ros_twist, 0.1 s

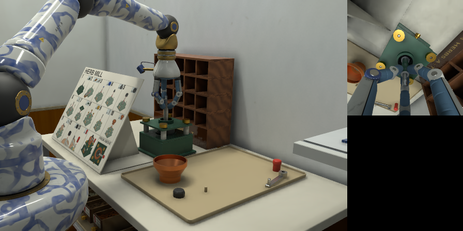R 589 206 985, 0 -1 -100, 99 12 0, 9, tips 0 -13 145, 11 6 145, -11 6 145. Base. Camera -52 -717 1219, 57 79 -23, 81 -59 1

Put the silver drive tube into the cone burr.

twist: {linear: {x: 0.000, y: 0.000, z: 0.000}, angular: {x: 0.00, y: 0.00, z: 0.00}}
gripper: {position: 0.000}
thumb: {thumb_x: 0.000, thumb_y: -0.069, thumb_z: 0.049}
index: {index_x: 0.084, index_y: 0.057, index_z: 0.070}
middle: {middle_x: -0.081, middle_y: 0.046, middle_z: 0.061}
cmd_vel: {linear: {x: 0.000, y: 0.000}, angular: {z: 0.00}}
